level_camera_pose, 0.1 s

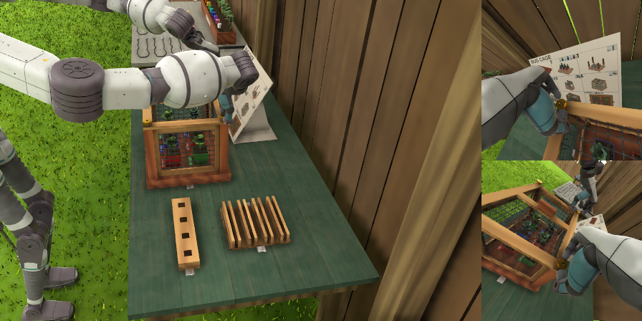R -28 686 1213, 1 100 2, -21 -2 98, 17, tips 24 32 133, 25 84 135, 9 55 93. L -107 688 1560, 1 100 -2, -67 -1 -74, 18, tips 24 -32 133, 25 -85 135, 9 -54 93. Base. Camera 939, 2 58 82, 100 -3 0
R493672553501600502479498598017t500500500i500500500m500500500 L473672640501600498433499426018t500500500i500500500m500500500 B500500500

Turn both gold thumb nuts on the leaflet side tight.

R493672554500600502445498584017 L473672640501600499465500406018
